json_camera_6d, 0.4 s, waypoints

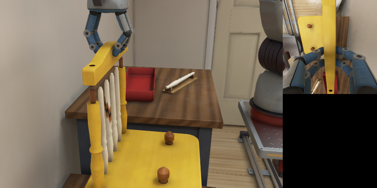R -78 -110 715, 0 93 36, -99 -6 14, 19, tips 18 -17 146, 18 18 146, -18 18 146, -18 -17 146. Base. Camera 1191, 0 -93 -36
{"arm": {"position": [-0.078, -0.110, 0.715], "rotation": [-0.146, 0.356, -0.923, -0.989, -0.056, 0.135], "gripper": 0.019, "thumb": [0.018, -0.017, 0.146], "index": [0.018, 0.018, 0.146], "middle": [-0.018, 0.018, 0.146], "ring": [-0.018, -0.017, 0.146]}, "base": [0.000, 0.000, 0.000]}

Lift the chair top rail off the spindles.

{"arm": {"position": [-0.019, -0.094, 0.711], "rotation": [-0.147, 0.357, -0.922, -0.989, -0.048, 0.139], "gripper": 0.005, "thumb": [0.018, 0.008, 0.133], "index": [0.018, -0.018, 0.125], "middle": [-0.018, -0.019, 0.126], "ring": [-0.018, 0.018, 0.126]}, "base": [0.000, 0.000, 0.000]}
